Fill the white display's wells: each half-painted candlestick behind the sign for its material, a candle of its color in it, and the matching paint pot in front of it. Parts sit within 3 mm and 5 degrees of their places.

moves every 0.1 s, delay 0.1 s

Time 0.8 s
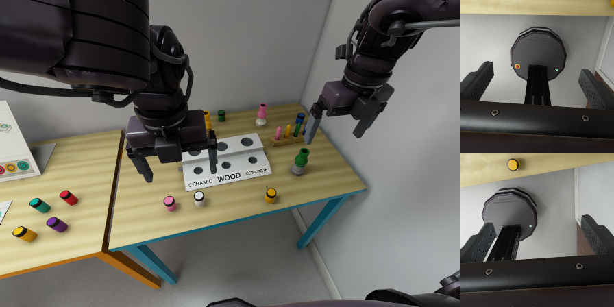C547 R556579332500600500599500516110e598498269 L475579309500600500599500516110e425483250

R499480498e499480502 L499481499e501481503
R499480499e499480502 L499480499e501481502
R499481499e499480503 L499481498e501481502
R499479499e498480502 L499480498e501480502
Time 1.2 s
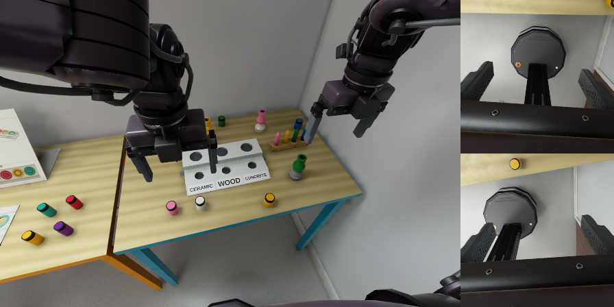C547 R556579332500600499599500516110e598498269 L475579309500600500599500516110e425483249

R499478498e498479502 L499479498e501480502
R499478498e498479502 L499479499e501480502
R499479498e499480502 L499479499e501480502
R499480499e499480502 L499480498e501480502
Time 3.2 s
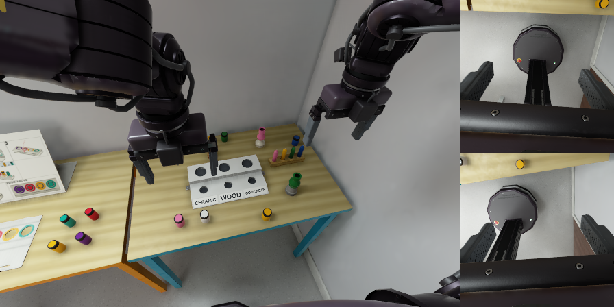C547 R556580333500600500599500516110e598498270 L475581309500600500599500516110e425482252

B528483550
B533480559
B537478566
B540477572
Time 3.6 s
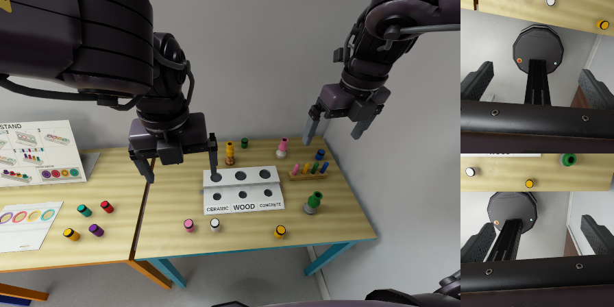C547 R556581333500600499599500516110e597498266 L475581309500600500599500516110e425482251

B542477574
B542477574
B540477571
B537478567
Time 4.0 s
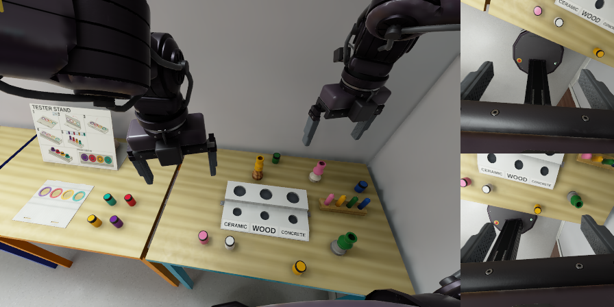C547 R556581332500600499599500516110e598498265 L474581309500600500599500516110e424482250

B533481559
B528484550
B521487539
B514491527
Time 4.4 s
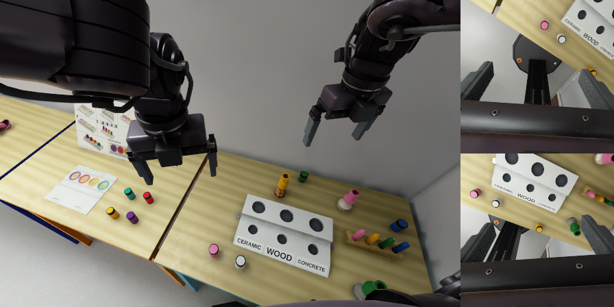C548 R556581332500600499599500516110e598498265 L474581308500600500599500516110e424482248

B507495513
hold
hold
hold
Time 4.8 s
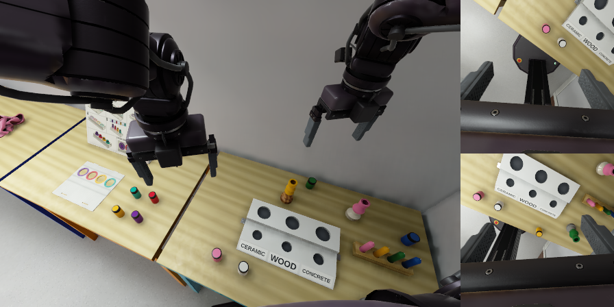C548 R556580331500600499599500516110e598498269 L475581308500600500599500516110e424482249

hold
hold
hold
hold
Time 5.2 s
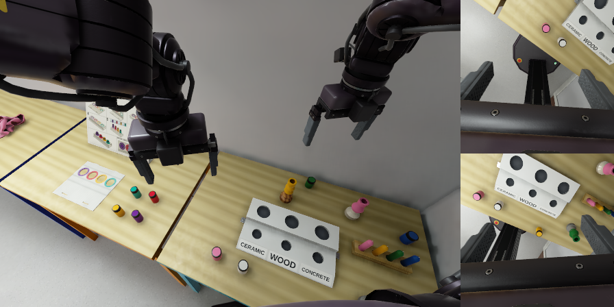C547 R556581333500600499599500516110e598498270 L475581309500600500599500516110e425482251

hold
hold
R500499497500500500460 L499499497
R502500498500498500460
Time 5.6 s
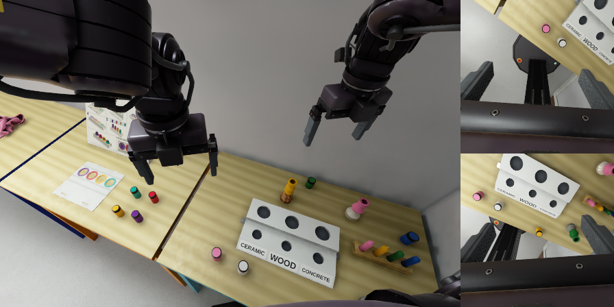C547 R556580332500600499599500516110e598498270 L475581308500600500599500516110e425482250

R505502498499495500460
R511506496499491499460
R518510493498487499469
R523514490497484499500
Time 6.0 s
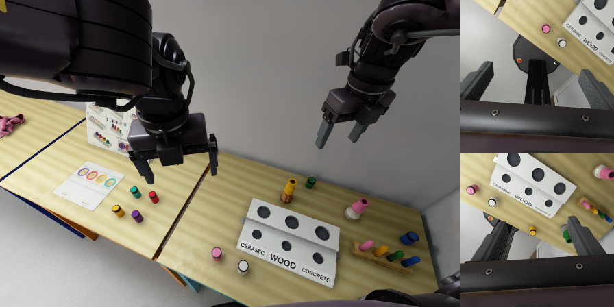C547 R560583331500600498597500526070e599498269 L475581309500600500599500516110e425482250

R526516489497483498500
R528519489498483498500
R530522488498483498500
R534526485498483498500
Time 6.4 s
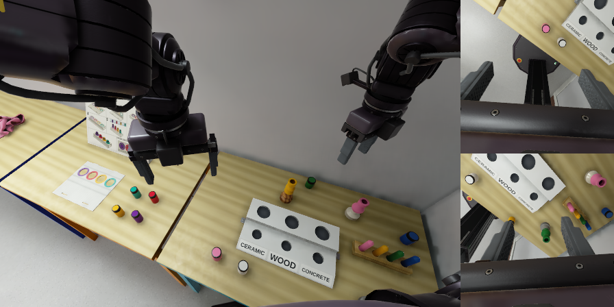C547 R572591327503600494587500550059e603501266 L475581308500600500599500516110e425482250

R537529483499484498500
R537531480500487499500
R536532477500490500500
R533533474501494500500e516515479
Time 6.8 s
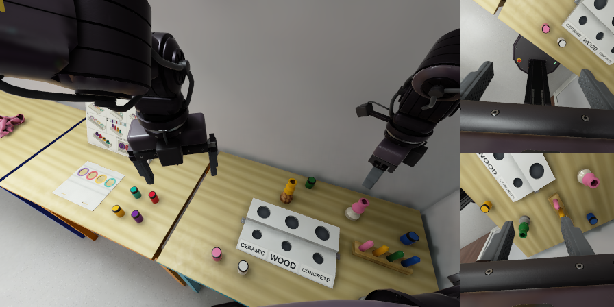C547 R588604320505600494574500567059e611507260 L475581308500600500599500516110e425482250

R529534472502498501500e511510477
R526535470502499502500e507506476
R523535468503500502500e503502477
R521535466503501503500
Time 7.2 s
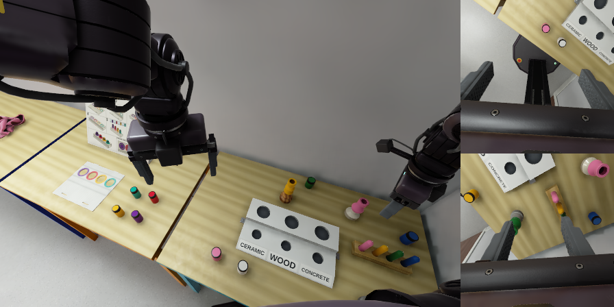C547 R600620308503600497571500571059e616512250 L474581309500600500599500516110e424482251

R518536464504502504500
R515536462505503504500
R511535461505503504500
R509535461505503505500
